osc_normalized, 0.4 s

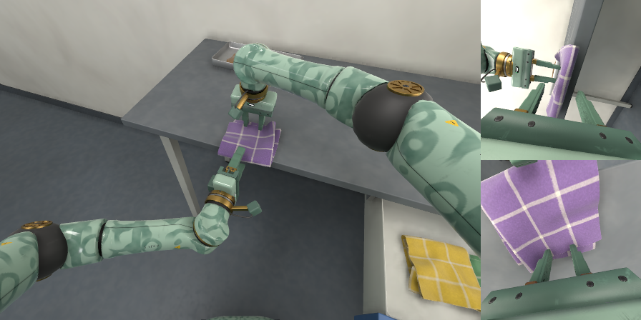R 644 -40 878, 16 -5 -99, 33 94 1, 35. L 521 -1 860, 94 -34 0, 0 0 -100, 61. Base. Head 0 52. Camera 157 0 1324, 62 0 -79, 0 -100 0

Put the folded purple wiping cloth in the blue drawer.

[0.033, -0.017, 0.000, 0.000, 0.000, 0.000, 0.36, 0.008, 0.001, 0.060, 0.000, 0.000, 0.000, 0.11, 0.000, 0.000, 0.000, 0.000, 0.000]
